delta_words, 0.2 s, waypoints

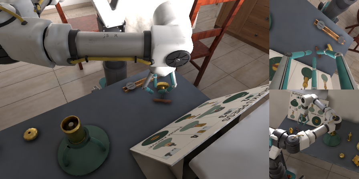R 89 440 399, 2 98 21, 83 -14 55, 22, tips 0 -17 199, 15 8 199, -15 9 199. Camera 560, 1 74 67, 100 -2 0

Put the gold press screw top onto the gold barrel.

R right 44 down 33 away 38 tipaway 3 cw 22 tipleft 5 close 1t500500500i500500500m500500500
